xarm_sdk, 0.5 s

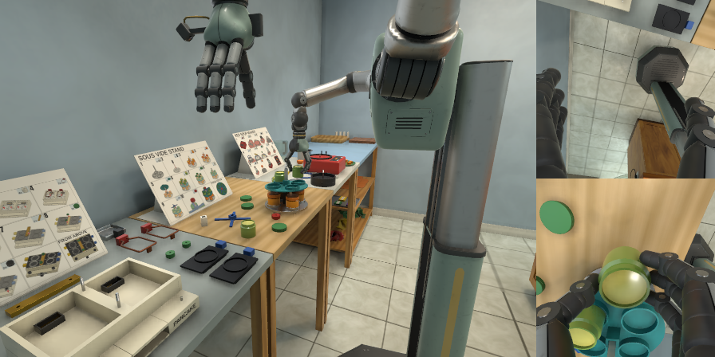R 429 -403 139, 2 0 -100, -100 -8 -2, 48, tips 0 -34 145, 23 23 147, 0 32 147, -23 21 147. L 366 422 462, 0 0 -100, 0 -100 0, 126, tips 0 76 145, 23 -74 147, 0 -74 147, -23 -74 147. Base. Camera 149 901 466, 30 -91 -27, -95 -31 -2
right.set_servo_cartesian([429.4, -403.1, 139.1, -178.9, 0.1, -85.5])
right.set_gripper_position(326)
right.move_thumb(0.0, -34.2, 144.7)
right.move_index(23.0, 23.4, 146.5)
right.move_middle(0.0, 31.8, 146.6)
right.move_ring(-23.0, 21.1, 146.6)
left.set_servo_cartesian([366.0, 421.8, 462.0, -180.0, 0.1, 0.0])
left.set_gripper_position(850)
left.move_thumb(0.0, 75.7, 144.9)
left.move_index(23.0, -74.1, 146.5)
left.move_middle(0.0, -74.1, 146.5)
left.move_ring(-23.0, -74.1, 146.5)
base.move(0.0, 0.0, 0.0)

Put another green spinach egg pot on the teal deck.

right.set_servo_cartesian([414.1, -310.5, 175.3, -179.8, 0.5, -122.1])
right.set_gripper_position(225)
right.move_thumb(0.0, -18.7, 141.1)
right.move_index(23.0, 14.8, 144.3)
right.move_middle(0.0, 23.2, 145.4)
right.move_ring(-23.0, 13.5, 144.6)
left.set_servo_cartesian([366.8, 422.7, 461.1, -180.0, 0.2, 0.0])
base.move(0.0, -0.1, 0.0)
